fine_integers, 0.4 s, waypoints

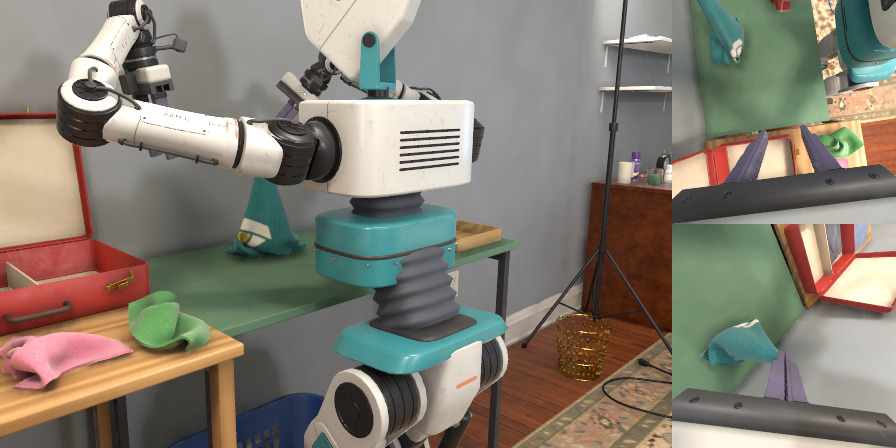R 510 -42 327, 49 44 -75, 53 54 66, 1. L 366 312 322, 1 -20 -98, -100 -2 0, 61. Base. Camera -757 835 421, 74 -65 -20, -66 -75 0
50987,-4235,32736,10308,24843,9128,126,36609,31158,32227,21397,-20942,2217,6053,0,0,0

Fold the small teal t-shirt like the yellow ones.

47281,-2239,28793,10868,25703,9047,0,36627,31182,32206,21397,-20938,2217,6053,0,0,1
